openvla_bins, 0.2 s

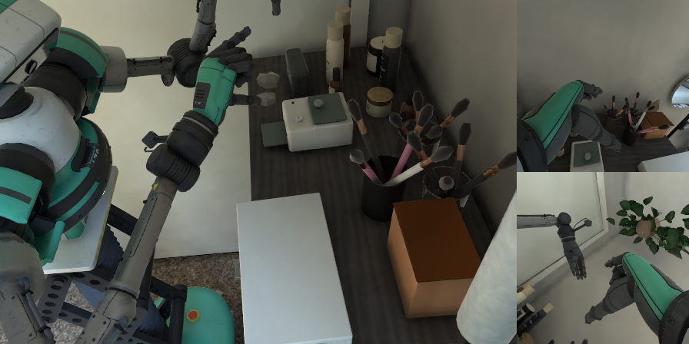R -14 -177 765, 72 -38 59, -14 -90 -41, 72, tips 15 -12 123, 15 106 124, 6 44 74, -10 40 66, -21 39 59. L 87 -331 852, 37 92 -9, -92 38 8, 96, tips 15 12 123, 21 -106 124, 4 -106 125, -13 -107 122, -28 -104 102. Camera 756, -10 -68 -73

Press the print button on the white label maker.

137 131 152 160 86 164 190 128 128 128 128 128 128 128 128 128 128 128 128 128 128 128 128 128 128 128 128 128 255 128 128 128 128 128 128 128 128 128 128 128 128 128 128 128
